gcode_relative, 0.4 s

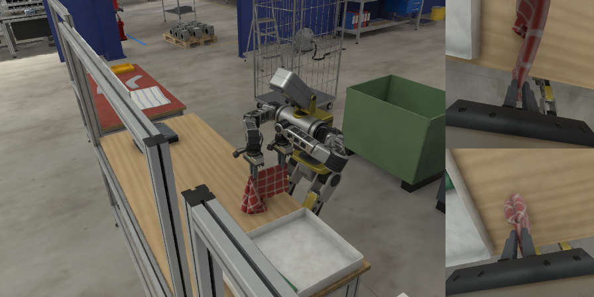R 479 131 1008, 0 -1 -100, -10 -99 1, 11. L 318 149 1010, 0 0 -100, -11 -99 0, 12. Base. Camera 1315 1222 1977, -45 -73 -51, -83 55 -6

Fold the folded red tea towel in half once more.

T1 G91 G1 X-0.5 Y0.5 Z-0.4 A0.0 B0.0 C0.0 S5.7
T2 G91 G1 X0.0 Y0.0 Z0.0 A0.0 B0.0 C0.0 S6.9
